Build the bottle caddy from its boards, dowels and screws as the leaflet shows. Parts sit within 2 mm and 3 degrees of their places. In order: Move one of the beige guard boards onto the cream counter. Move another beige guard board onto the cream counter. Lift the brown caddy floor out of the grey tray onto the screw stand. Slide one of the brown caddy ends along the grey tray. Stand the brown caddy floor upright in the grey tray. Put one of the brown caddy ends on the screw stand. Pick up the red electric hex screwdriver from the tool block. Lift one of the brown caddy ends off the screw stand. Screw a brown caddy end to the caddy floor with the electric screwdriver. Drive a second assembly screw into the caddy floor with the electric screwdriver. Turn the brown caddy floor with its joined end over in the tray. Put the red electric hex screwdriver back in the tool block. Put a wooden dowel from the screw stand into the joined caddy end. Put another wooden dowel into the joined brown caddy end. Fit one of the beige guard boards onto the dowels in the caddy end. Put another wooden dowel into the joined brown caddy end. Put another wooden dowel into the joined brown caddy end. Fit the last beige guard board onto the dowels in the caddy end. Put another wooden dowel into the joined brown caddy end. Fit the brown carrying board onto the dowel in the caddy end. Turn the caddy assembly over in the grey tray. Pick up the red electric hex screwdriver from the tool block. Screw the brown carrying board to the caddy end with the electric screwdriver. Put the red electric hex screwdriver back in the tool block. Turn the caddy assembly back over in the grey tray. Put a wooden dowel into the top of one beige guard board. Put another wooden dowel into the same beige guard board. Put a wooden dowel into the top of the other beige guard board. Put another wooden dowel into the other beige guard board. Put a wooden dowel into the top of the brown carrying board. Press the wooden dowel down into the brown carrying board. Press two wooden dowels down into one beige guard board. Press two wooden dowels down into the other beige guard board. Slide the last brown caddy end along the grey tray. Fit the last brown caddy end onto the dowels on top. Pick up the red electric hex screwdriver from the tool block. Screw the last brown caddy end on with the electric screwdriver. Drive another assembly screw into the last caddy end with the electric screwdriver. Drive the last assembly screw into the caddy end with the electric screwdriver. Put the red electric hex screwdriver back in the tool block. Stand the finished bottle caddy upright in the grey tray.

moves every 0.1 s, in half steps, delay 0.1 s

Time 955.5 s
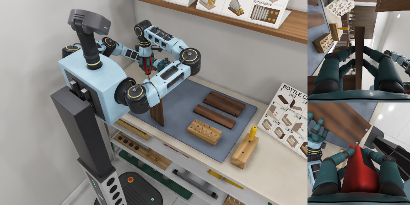C545 R479716536499600498477498403016t520485628i519517630m481518630r481483629e528672480 L511753568570494429497400505008t518512630i519488630m481487630r481512630e417710579

R498494498498498500500
R498494498498488500500
R498494496500478500500
R496494494500470500500 L498498496500500500500
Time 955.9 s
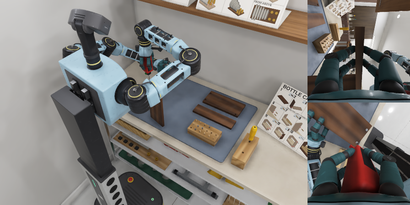C545 R479716536500600497482497402016t520485628i519517630m481518630r481483629e528672480 L511753568570494429497400505008t518512630i519488630m481487630r481512630e417710579

R494494494500466502500 Lt501469480r500456462
R494496494500464502500 L498496496500502500500
R496498494500464502500
R496498494498462502500 L498498498498504500500
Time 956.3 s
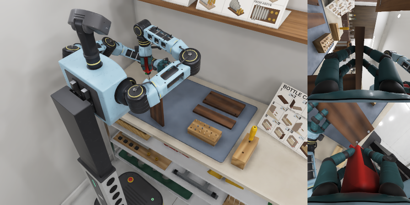C545 R478715535501600498502498400016t520485628i519517630m481518630r481483629e528673480 L511753568570494429497400505008t519512630i519488630m481487630r481512630e418710579

R496498494498462502500
R494498494498462502500 L498498496498504500500
R494498494498466502500e500500500
R494498496498476504500 L498496496500502500500
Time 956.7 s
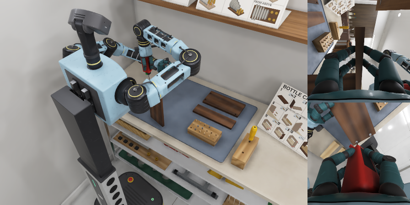C545 R478715535502600498524498403016t520485628i519517630m481518630r481483629e528673481 L511753568568494427497400506008t519512630i519488630m481487630r481512630e419711578

hold
hold
R498500496498498502500
R498500496
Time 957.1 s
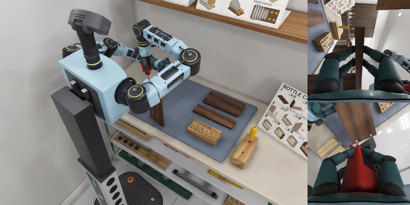C545 R478715535501600498531498405016t520485628i519517630m481518630r481483629e528673481 L511753568568494427497400505008t519512630i519488630m481487630r481512630e419711577

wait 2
R498490498498512502500
R500482498498526502500
R500482500498548500500
R502488500498566500500
